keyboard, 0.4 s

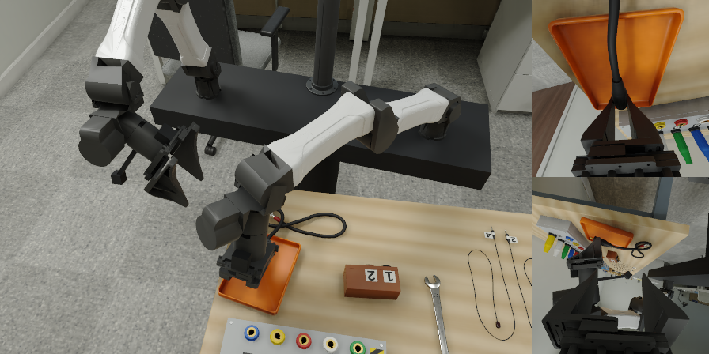R -174 610 480, 76 58 -29, 25 16 96, 75. L -52 718 352, -13 93 -35, 94 0 -34, 21. Camera 754, -3 77 64, 100 4 0

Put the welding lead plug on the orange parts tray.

L> a3 f9 s3 x10
